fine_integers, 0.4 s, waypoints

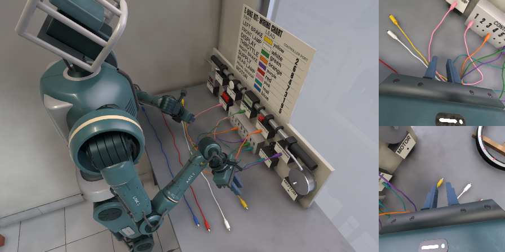R 425 -295 126, 42 -38 -83, -66 -75 0, 21. L 414 146 95, 58 27 -76, 42 -91 -1, 23. Base. Camera 90 -679 908, 26 67 -70, 93 -36 0
42506,-29452,12599,26323,-9991,8106,2134,41435,14559,9522,-27509,-5945,-10015,2312,0,0,0

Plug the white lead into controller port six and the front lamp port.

37750,-31510,8509,22945,-14764,6995,2334,40887,29773,7607,-24278,-11795,-8658,2312,17,0,1
